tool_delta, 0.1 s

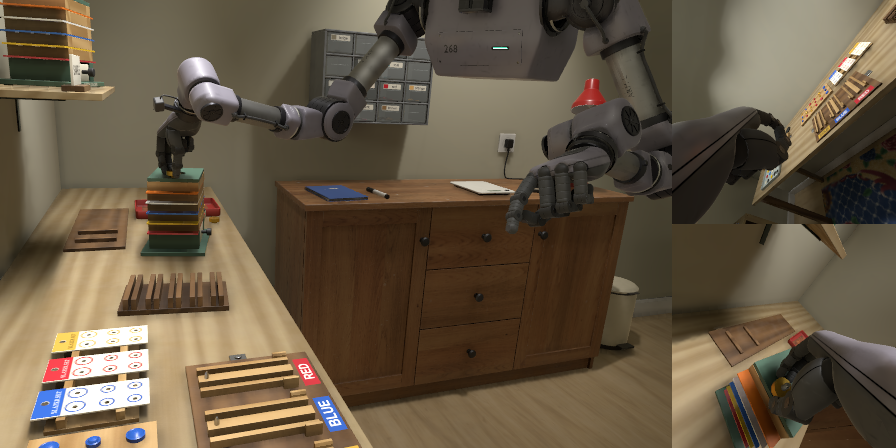R -353 204 1166, 0 100 0, -65 0 76, 27, tips 15 26 124, 22 67 125, 5 69 125, -12 41 56, -27 38 53. L 284 176 646, -10 85 -51, 83 36 44, 0, tips 32 -78 94, 26 -110 121, 5 -40 64, -11 -38 59, -27 -36 54. Base. Camera 396, 1 26 97, 100 -5 0

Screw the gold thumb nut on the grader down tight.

R499499501500500456502t500499500i500500500m500500500r500499502l500500502 L500500500t500500500i500501500m500500501r500500500l500500500 B500500500
